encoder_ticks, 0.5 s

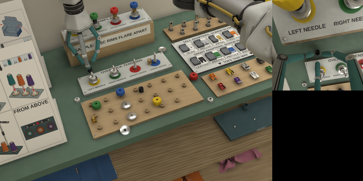R joints 41 82 -36 47 -96 88 -5, 400 -777 38, 0 1 -100, -84 54 1, 26, tips 0 -20 200, 17 9 200, -17 9 200. Torso joints 349. Base. Camera 368 112 732, -10 -71 -70, -97 22 -9
2513,2982,1642,2582,951,3051,1986,26,0,-20,200,17,9,200,-17,9,200,349,0,0,2048

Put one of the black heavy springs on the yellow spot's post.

2517,2974,1641,2569,940,3046,1973,25,0,-19,200,17,9,200,-17,9,200,349,0,0,2048
